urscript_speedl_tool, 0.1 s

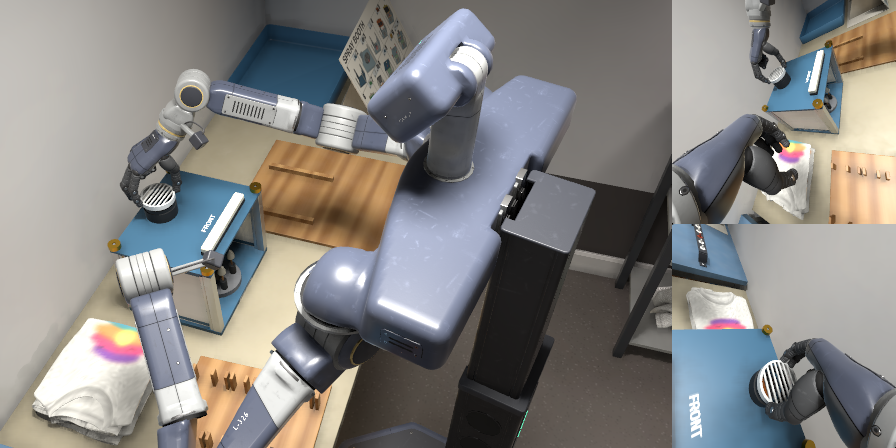R -367 1004 1058, 0 100 0, -90 0 -44, 63, tips 16 8 124, 24 87 125, 7 86 125, -10 43 56, -22 42 50. L -296 971 748, 0 100 0, 38 0 -93, 34, tips 15 -22 124, 21 -71 125, 4 -71 125, -12 -72 121, -27 -73 109. Base. Camera 2055, 0 72 69, 100 0 0

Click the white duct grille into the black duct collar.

speedl(in_tool([0.000, 0.000, 0.000, 0.00, 0.00, 0.00]), a=5) # right
rq_move(127) # right
set_thumb([0.000, 0.000, 0.000]) # right
set_index([0.000, 0.000, 0.000]) # right
set_middle([0.000, 0.000, 0.000]) # right
set_ring([0.000, 0.000, 0.000]) # right
set_little([0.000, 0.000, 0.000]) # right
speedl(in_tool([0.000, 0.000, 0.000, 0.00, 0.00, 0.00]), a=5) # left
rq_move(165) # left
set_thumb([0.000, 0.000, 0.000]) # left
set_index([0.000, 0.000, 0.000]) # left
set_middle([0.000, 0.000, 0.000]) # left
set_ring([0.000, 0.000, 0.000]) # left
set_little([0.000, 0.000, 0.000]) # left
set_base([0.000, 0.000, 0.00])
